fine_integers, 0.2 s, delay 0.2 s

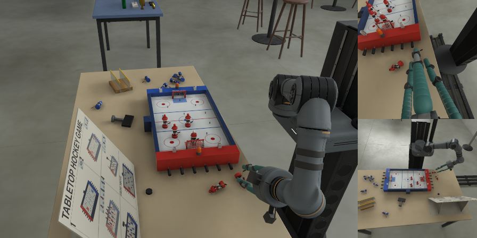R 366 212 60, 5 -83 -56, -85 -33 41, 38. Base. Camera 723 852 739, -16 -82 -55, -98 19 1
36639,21231,5988,19663,-10663,6334,3784,0,0,0

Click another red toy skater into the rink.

36648,19847,3173,20053,-10094,6662,3782,0,-17,0
